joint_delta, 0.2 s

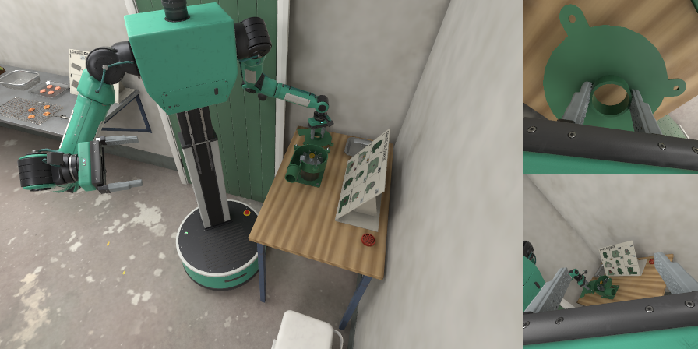R joints 18 37 7 118 -62 79 -20, 480 -225 647, 9 99 -11, 91 -13 -40, 110. L joints -40 9 58 87 40 -73 -67, -22 642 84, 0 0 -100, -8 -100 0, 49. Torso joints 920. Base. Camera 1106 -127 1151, -65 25 -72, 37 93 -2

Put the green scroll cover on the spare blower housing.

R501500500500500500501500 L506468548616479398655490 B500500500
